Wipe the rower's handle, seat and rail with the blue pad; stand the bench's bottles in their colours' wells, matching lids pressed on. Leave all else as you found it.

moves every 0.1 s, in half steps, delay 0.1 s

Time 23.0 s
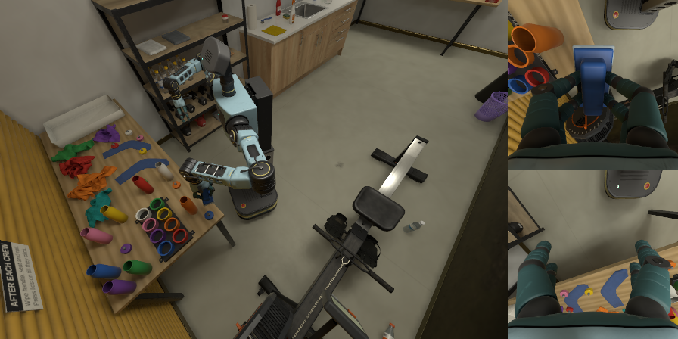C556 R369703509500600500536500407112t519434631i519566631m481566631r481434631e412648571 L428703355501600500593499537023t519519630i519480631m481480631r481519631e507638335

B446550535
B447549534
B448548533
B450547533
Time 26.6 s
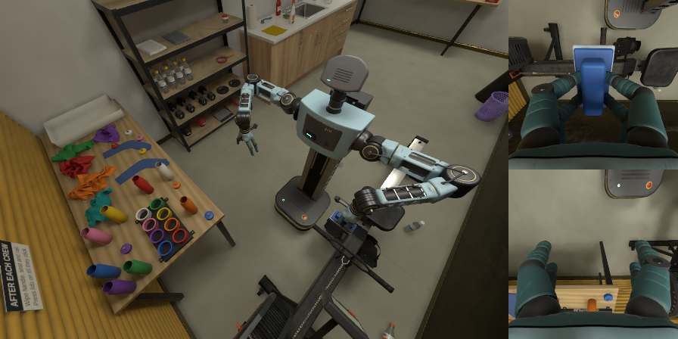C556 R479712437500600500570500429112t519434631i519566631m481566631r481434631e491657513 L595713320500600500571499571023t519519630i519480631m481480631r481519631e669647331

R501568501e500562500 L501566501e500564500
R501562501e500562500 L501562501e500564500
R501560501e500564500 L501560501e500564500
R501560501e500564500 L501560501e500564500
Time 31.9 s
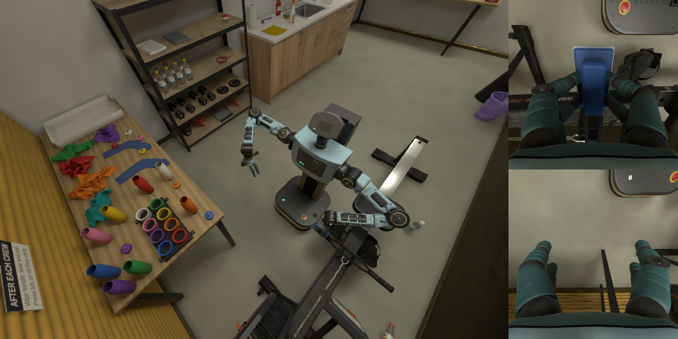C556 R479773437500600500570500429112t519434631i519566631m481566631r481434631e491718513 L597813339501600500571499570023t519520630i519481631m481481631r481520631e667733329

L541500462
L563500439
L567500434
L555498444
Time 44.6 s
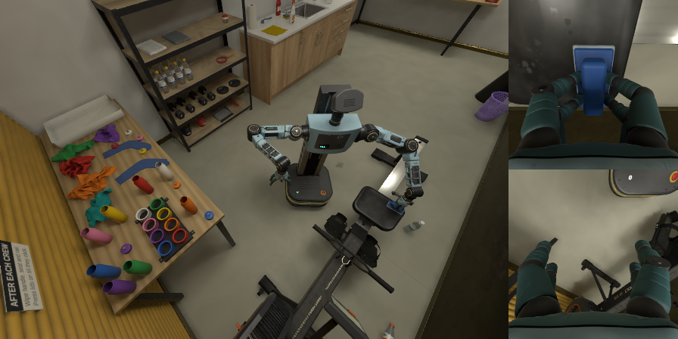C556 R531773408500600500600500495112t519434631i519566631m481566631r481434631e489718472 L753837385506600496571499571023t519520630i519481631m481481631r481520631e740741451

hold
L482504519
L464506537
L438508563503500503500
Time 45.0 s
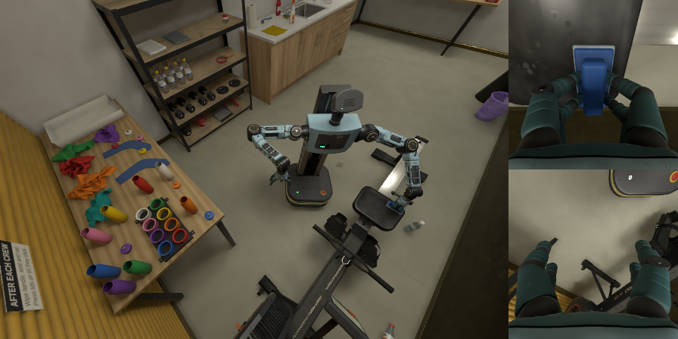C556 R531773408500600500600500495112t519434631i519566631m481566631r481434631e489718472 L752837386506600496571499571023t519520630i519481631m481481631r481520631e740741451

L421508583507500507500
L409508595511500511500
L402506603513500513500
L400502604513500513500
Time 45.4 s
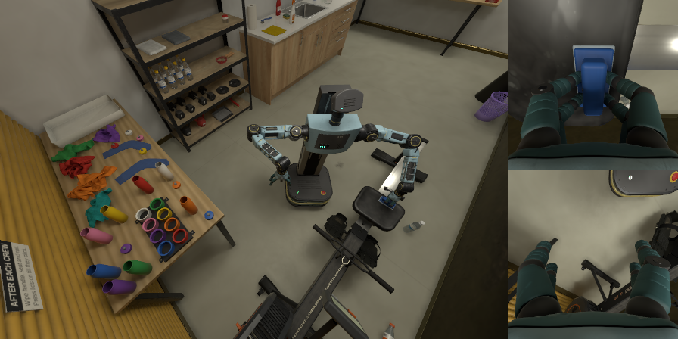C556 R531773408500600500600500495112t519434631i519566631m481566631r481434631e489718472 L742838396503600498571499571023t518520630i519481631m481481631r481520631e743733455

L402500603513500513500
L413498591
L428498573
L468500536
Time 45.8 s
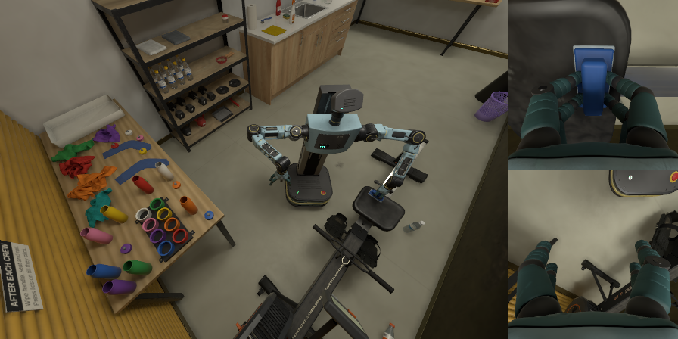C556 R531773408500600500600500495112t519434631i519566631m481566631r481434631e489718472 L726838412498600503571499571023t518520631i519481631m481481631r481520631e744725457

L508502494
L546506456500500500500
L573506429496500496500
L590506412491500492500
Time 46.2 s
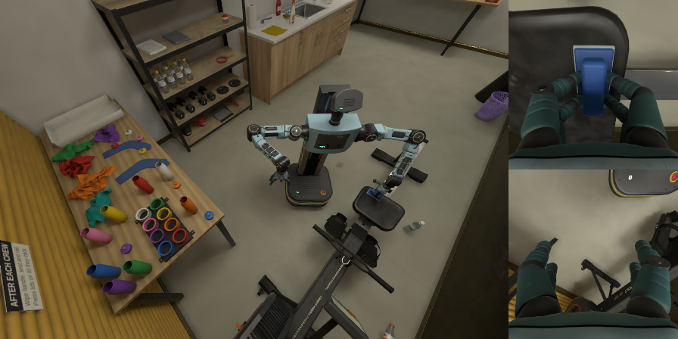C556 R531773408500600500600500495112t519434631i519566631m481566631r481434631e489718472 L727838411497600504571499570023t519520631i519481631m481481631r481520631e744725457

L597506405489500489500
L601502403489500489500
L598500406489500489500
L586498416
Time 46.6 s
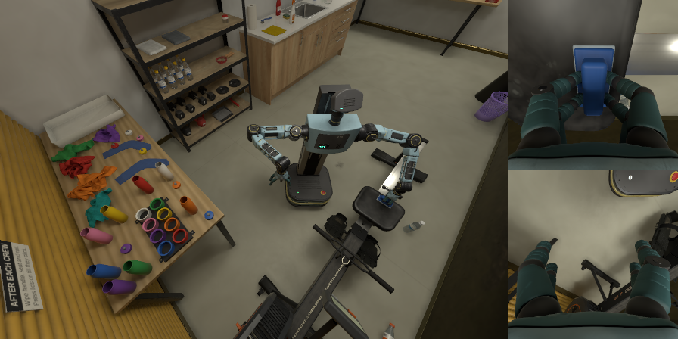C556 R531773408500600500600500495112t519434631i519566631m481566631r481434631e489718472 L740838398502600499571499570023t519520631i519481631m481481631r481520631e743732456

L572496430t500473487i500541473r500457471
L542484449
L511470460
L471470449
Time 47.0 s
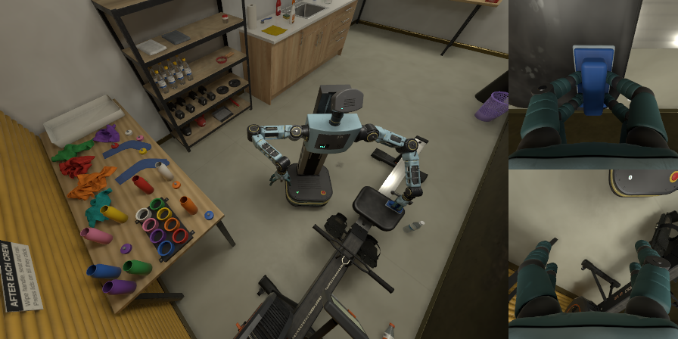C556 R531773408500600500600500495112t519434631i519566631m481566631r481434631e489718472 L752837385504600497571499570023t519520630i519481631m481481631r481520631e740741452

L443480438497500497500
L446506444
L462524468
L466526503
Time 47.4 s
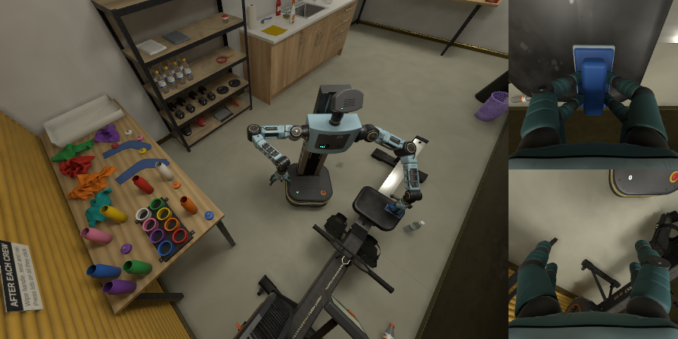C556 R531773408500600500600500495112t519434631i519566631m481566631r481434631e489718472 L746835378505600496571499570023t519520630i519481631m481481631r481520631e738744448

L459518533
L438510560503500503500
L421508580507500507500
L407508594511500511500
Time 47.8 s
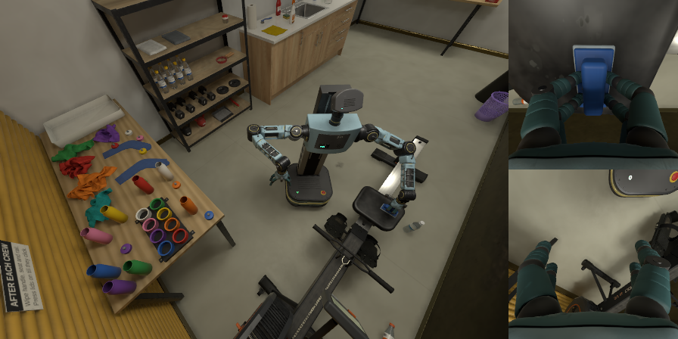C556 R531773408500600500600500495112t519434631i519566631m481566631r481434631e489718472 L740838380506600495571499570023t518520630i519481631m481481631r481520631e738745449

L403506601513500513500
L402502603513500513500
L403498601513500513500
L413498591
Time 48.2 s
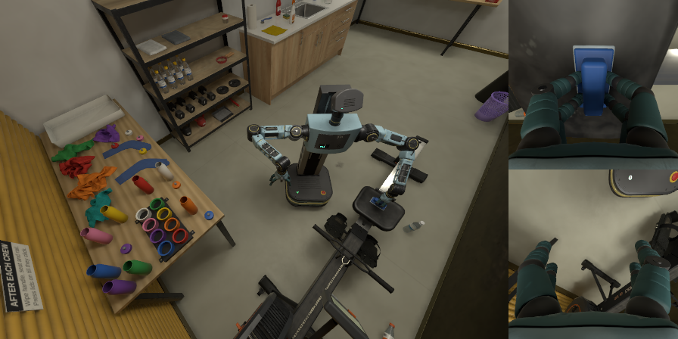C556 R531773408500600500600500495112t519434631i519566631m481566631r481434631e489718472 L723838396500600502571499570023t518520630i519481631m481481631r481520631e741738454

L430498574
L469500534
L508502494
L546506456500500500500
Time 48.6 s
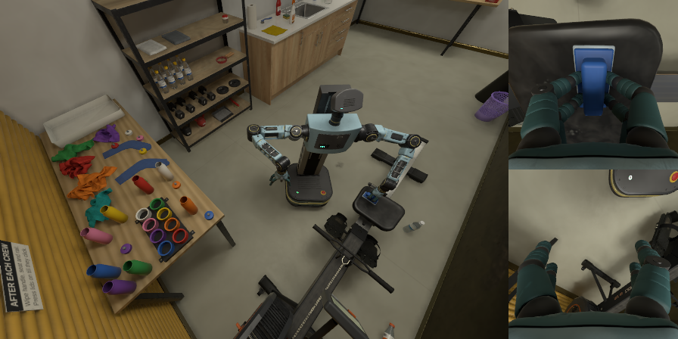C556 R531773408500600500600500495112t519434631i519566631m481566631r481434631e489718472 L714838406497600504571499570023t519520630i519481631m481481631r481520631e743734456

L573506429496500496500
L591506413491500492500
L600506405489500489500
L601502403487500487500
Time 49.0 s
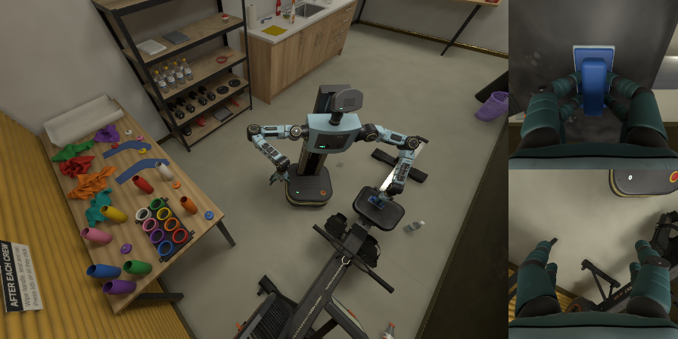C556 R531773408500600500600500495112t519434631i519566631m481566631r481434631e489718472 L723838397499600502571499570023t519520630i519481631m481481631r481520631e741738454

L598500406489500489500e479540465
L588498416491500492500
L572496430
L543484447
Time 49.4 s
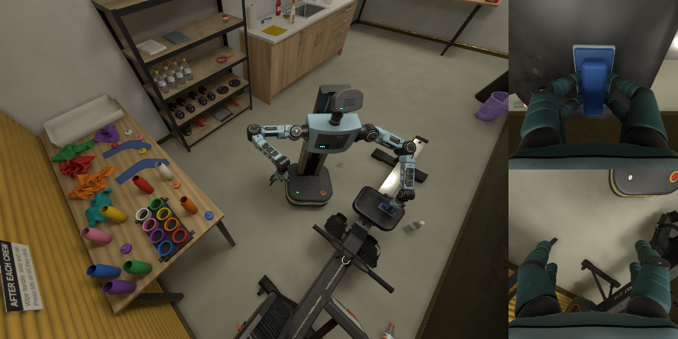C556 R531773408500600500600500495112t519434631i519566631m481566631r481434631e489718472 L738838382504600497571499570023t519520630i519481631m481481631r481520631e738744449

L512470462
L473470451
L443482438
L446506444
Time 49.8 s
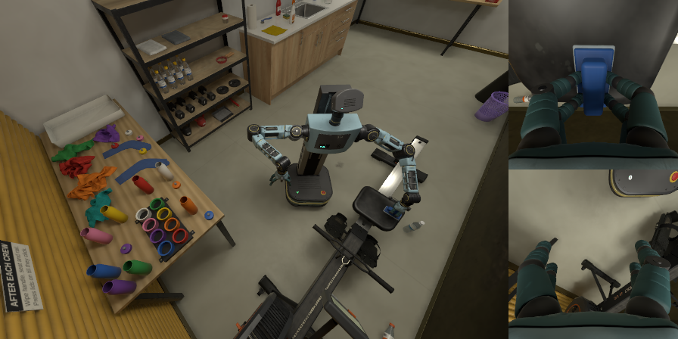C556 R532773408500600500600500495112t519434631i519566631m481566631r481434631e489718472 L741834373505600496571499570023t519520630i519481631m481481631r481520631e736747445

L464524465
L484524485
L494516497
hold
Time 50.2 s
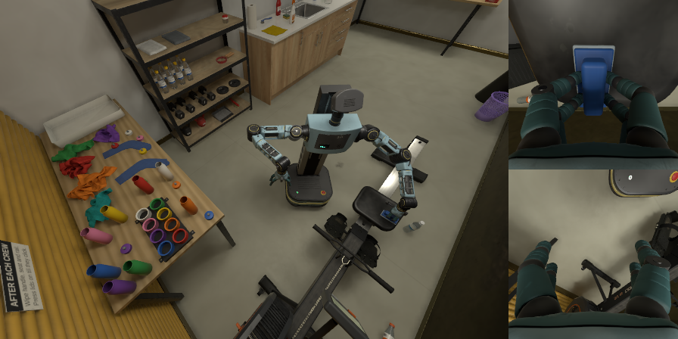C556 R531773408500600500600500495112t519434631i519566631m481566631r481434631e489718472 L735837367505600496571499570023t519520630i519481631m481481631r481520631e731752440

hold
hold
L482506519
L464506537
L438508563503500503500
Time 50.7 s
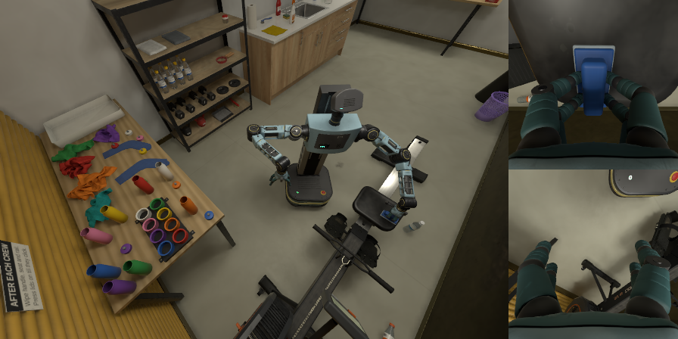C556 R531773408500600500600500495112t519434631i519566631m481566631r481434631e489718472 L735837367506600495571499570023t519520630i519481631m481481631r481520631e731752440

L421508583507500507500
L407508597511500511500
L402506603513500513500
L400502604513500513500
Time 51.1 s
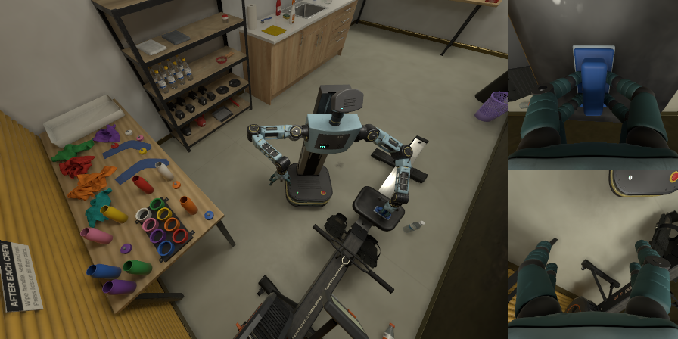C556 R531773408500600500600500495112t519434631i519566631m481566631r481434631e489718472 L724838377503600498571499570023t518520630i519481631m481481631r481520631e735749446

L403498601513500513500
L413498591
L430498574
L469502534
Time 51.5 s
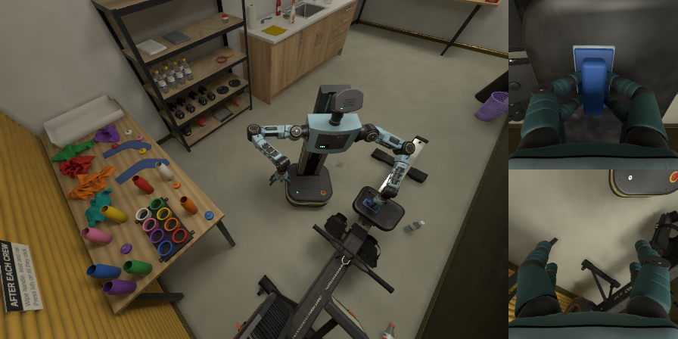C556 R531773408500600500600500495112t519434631i519566631m481566631r481434631e489718472 L709838392498600503571499570023t518520630i519481631m481481631r481520631e738745451

L508504494
L548506457500500500500
L576506429496500496500
L591506413491500492500
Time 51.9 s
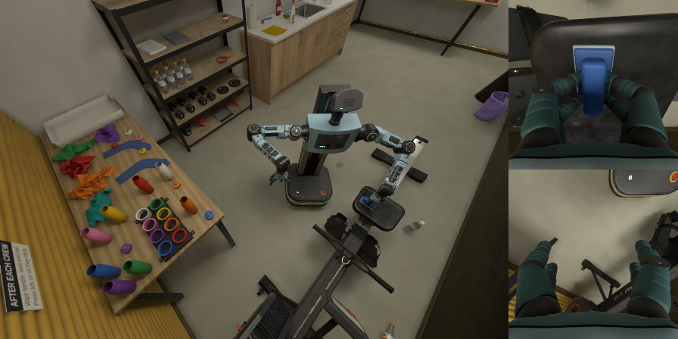C556 R531773408500600500600500495112t519434631i519566631m481566631r481434631e489718472 L707838394497600504571499570023t519520630i519481631m481481631r481520631e738745451

L600506405489500489500
L601502403489500489500
L597500407489500489500
L587498417
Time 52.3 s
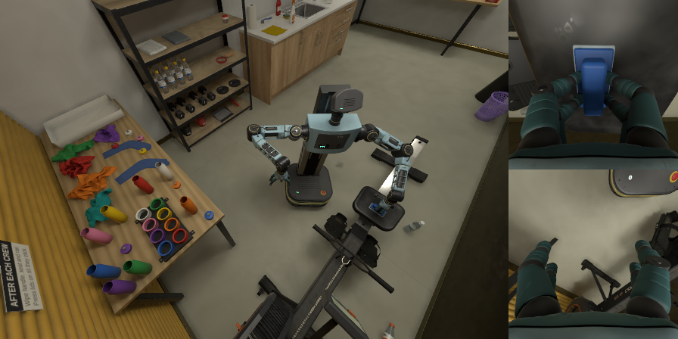C556 R531773408500600500600500495112t519434631i519566631m481566631r481434631e489718472 L721838380502600499571499570023t519520630i519481631m481481631r481520631e736749447

L572496430
L543484450
L512470462
L473470451
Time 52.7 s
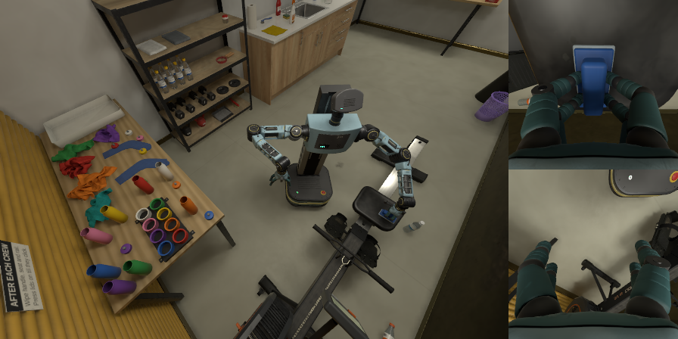C556 R531773408500600500600500495112t519434631i519566631m481566631r481434631e489718472 L733837368504600497571499570023t519520630i519481631m481481631r481520631e731753440

L443482438
L444506445
L462524468499500499500
L468526504
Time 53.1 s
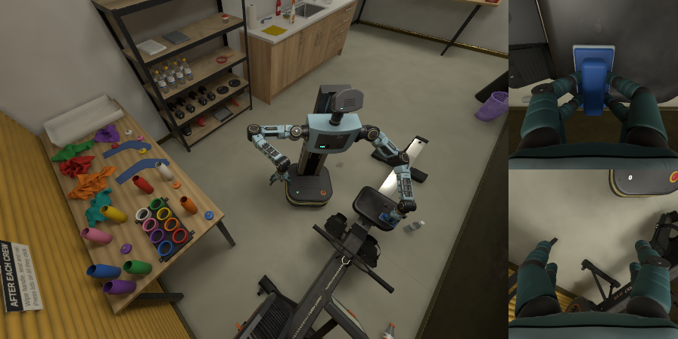C556 R531773408500600500600500495112t519434631i519566631m481566631r481434631e489718472 L729834361505600496571499570023t519520630i519481631m481481631r481520631e727755434

L459518533e513500518
L438510560503500503500
L421508580507500507500
L409508593511500511500i500540474m500541473r500457470
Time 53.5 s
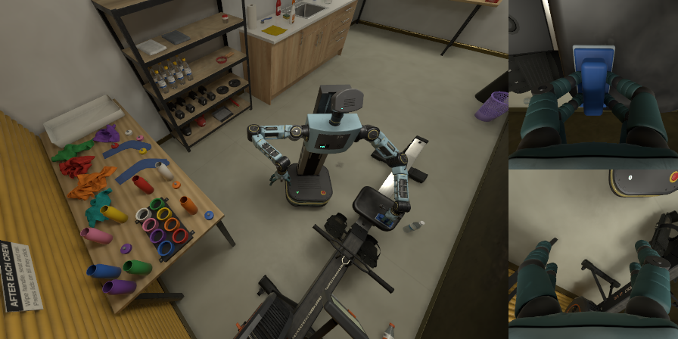C556 R531773408500600500600500495112t519434631i519566631m481566631r481434631e489718472 L721838362506600496571499571023t518520630i519481631m481481631r481520631e727756435

L403506601513500513500
L402502603513500513500
L403500601513500513500
L413498591
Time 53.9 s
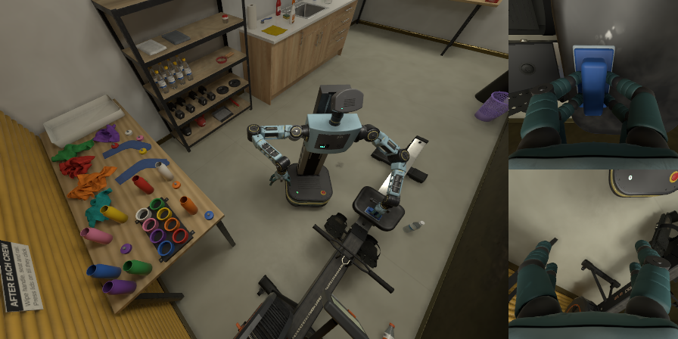C556 R531773408500600500600500495112t519434631i519566631m481566631r481434631e489718472 L709838374501600500571499571023t518520630i519481631m481481631r481520631e731754442

L430498574
L469500534
L511504494
L549506456500500500500
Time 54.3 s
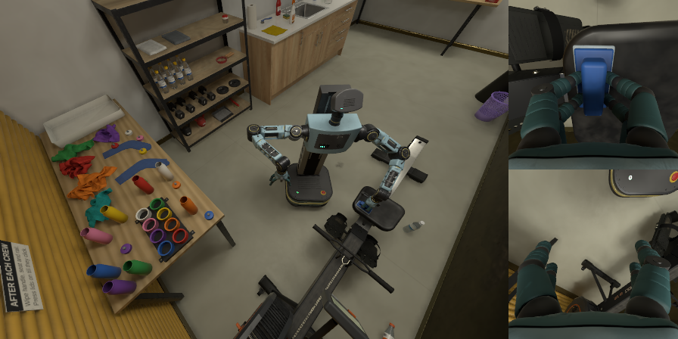C556 R531773408500600500600500495112t519434631i519566631m481566631r481434631e489718472 L695838387497600504571499571023t518520630i519481631m481481631r481520631e733753446

L576506429496500496500
L593506412491500492500
L600506405489500489500
L601502403487500487500
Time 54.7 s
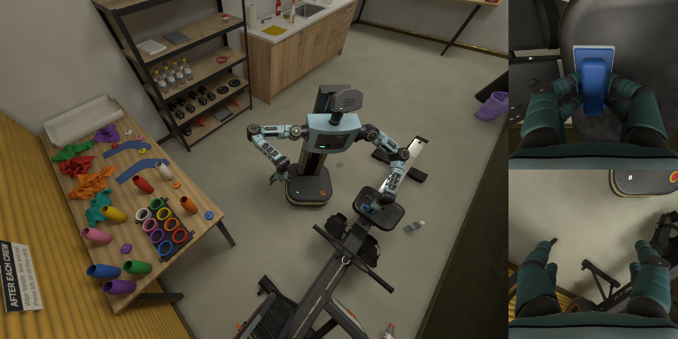C556 R531773408500600500600500495112t519434631i519566631m481566631r481434631e489718472 L704838378499600502571499570023t519520630i519481631m481481631r481520631e731754443

L598500406489500489500
L588498416
L574496430
L551482454
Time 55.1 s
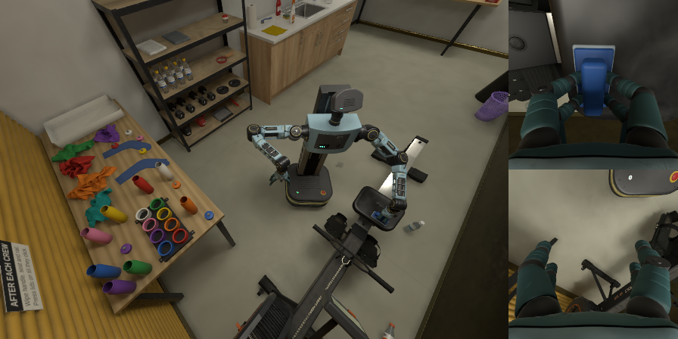C556 R531773408500600500600500495112t519434631i519566631m481566631r481434631e489718472 L718838365503600497571500570023t519520630i519481630m481481631r481520631e727756436

L528462477
L506430497501500501500
L494408509507500507500
L492422511509500508500
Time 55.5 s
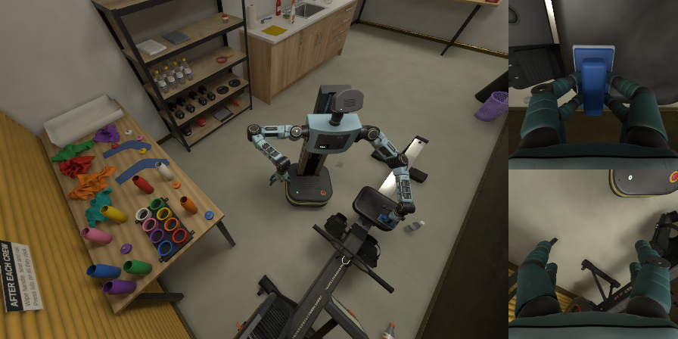C556 R531773408500600500600500495112t519434631i519566631m481566631r481434631e489718472 L725833358504600496571499570023t519520630i519481630m481481631r481520631e726755433

hold
L496478504
hold
hold
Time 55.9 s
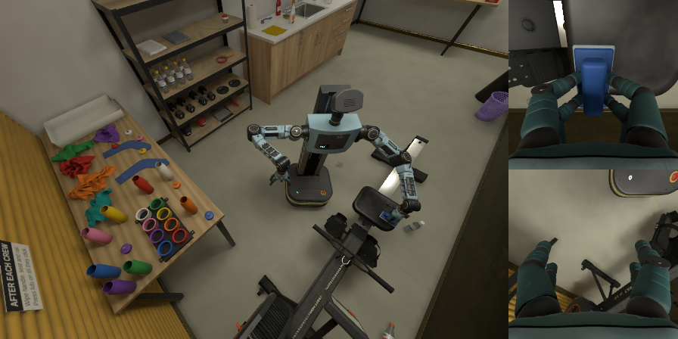C556 R531773408500600500600500495112t519434631i519566631m481566631r481434631e489718472 L724824359501600500571499570023t519520630i519481630m481481631r481520631e729751434

hold
hold
B499506505
B497516513
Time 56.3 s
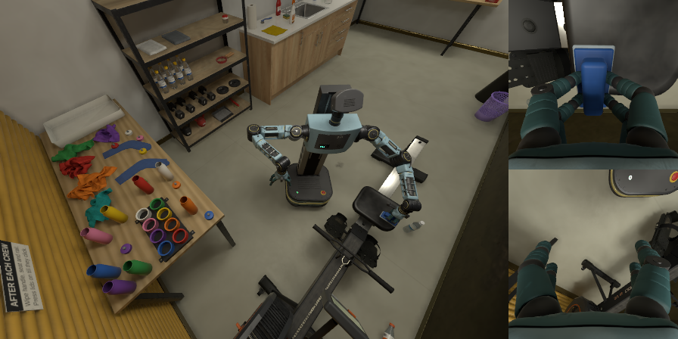C556 R531773408500600500600500495112t519434631i519566631m481566631r481434631e489718472 L724823359501600500571499570023t519520630i519481630m481481631r481520631e729751433

B495528522
B493539531
B490548538
B488555543
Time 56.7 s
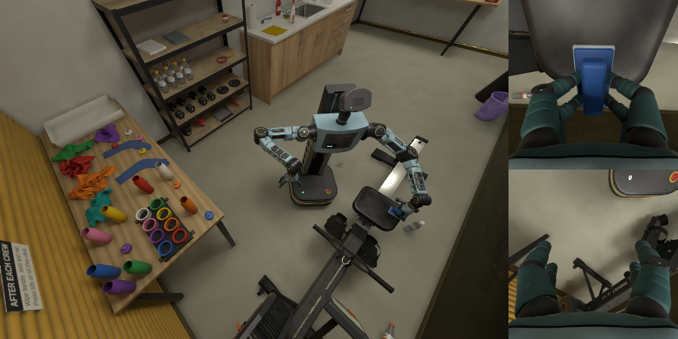C556 R551773403500600500600500502112t519434631i519566631m481566631r481434631e501718465 L747823370501600500565499576023t519520630i519481630m481481631r481520631e743751442

B487560548
B487563551
B486564551
B486563549
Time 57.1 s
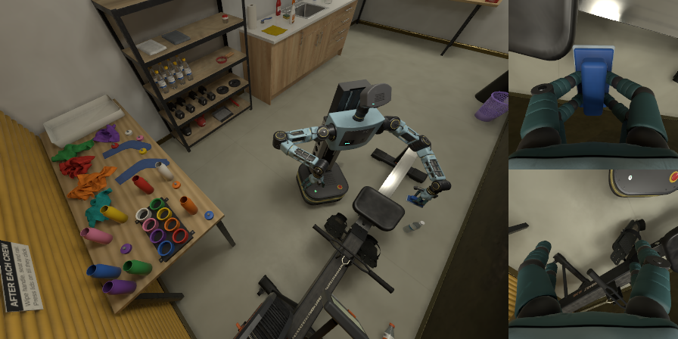C556 R591773400500600500599500517112t519434631i519566631m481566631r481434631e531718454 L789824395501600500554499584023t519520630i519481630m481481631r481520631e773751465

L499498501 B487559547
B489553543
B491545537
B493536529
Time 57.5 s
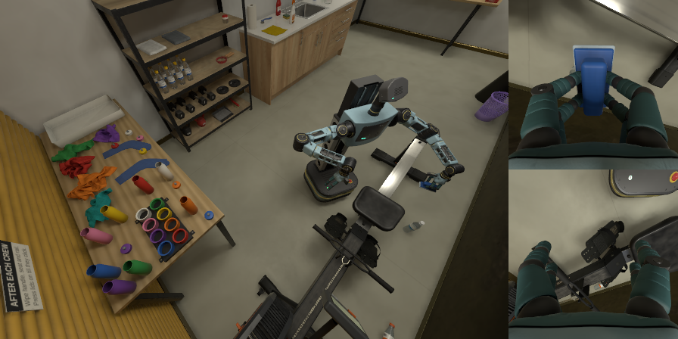C556 R624773402499600500596500529112t519434631i519566631m481566631r481434631e562718447 L822824421500600500543500590023t519520630i519481630m481481631r481520631e801751492

B495526520
B497515511
L497496500
hold
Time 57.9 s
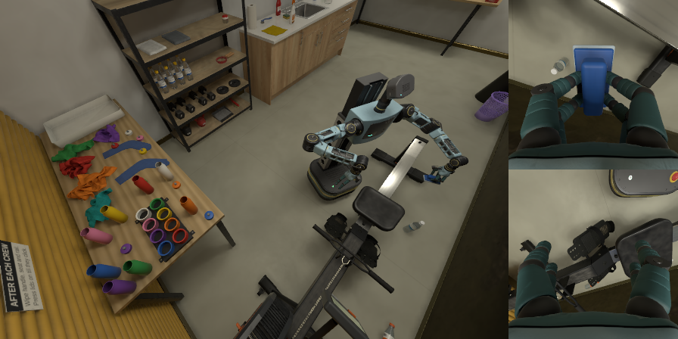C556 R642773404500600500594500535112t519434631i519566631m481566631r481434631e577718445 L838824437500600500537500593023t519520630i519481630m481481631r481520631e812751506

hold
hold
hold
hold
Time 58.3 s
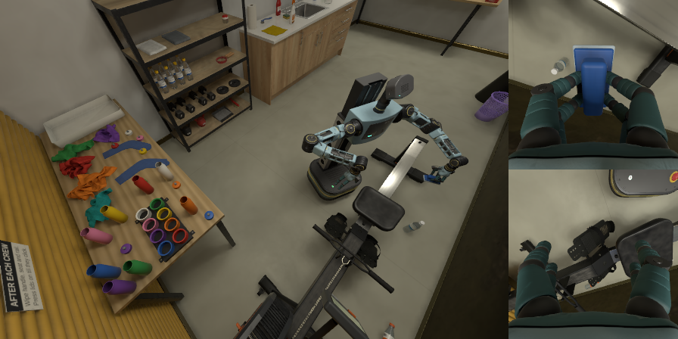C556 R641773404500600500594500535112t519434631i519566631m481566631r481434631e577718445 L837824436500600501537499593023t519520630i519481630m481481631r481520631e812751506

hold
hold
L502504516500494500500
L503510534500488500500
L508520558500478500500
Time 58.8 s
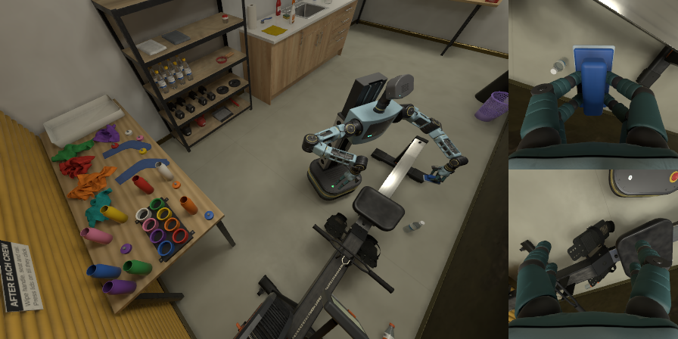C556 R641773404500600500594500535112t519434631i519566631m481566631r481434631e577718445 L837824437500600501536499593023t519520630i519481630m481481631r481520631e812751507

L509526579500470500500
L512532596500462500500
L514538609500456500500
L515540616500454500500
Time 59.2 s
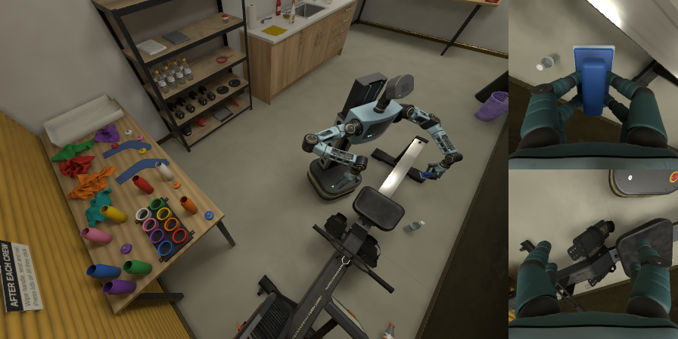C556 R642773404500600500594500535112t519434631i519566631m481566631r481434631e577718445 L839829449501600501519499598023t519520630i519481630m481481631r481520631e813749515

L515540619500452500500
L516540620500452500500
L515540619500452500500
L515540619500452500500
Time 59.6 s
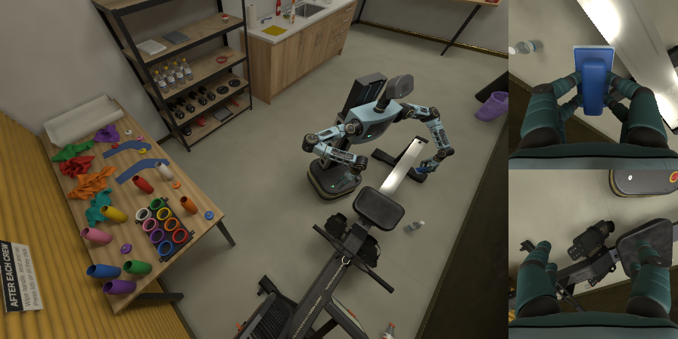C556 R642773404500600500594500535112t519434631i519566631m481566631r481434631e577718445 L841835466500600500497500600023t519520630i519481630m481481631r481520631e815743527

L515540619500452500500
L515540619500452500500
L515542622501452501500
L515542622501452501500
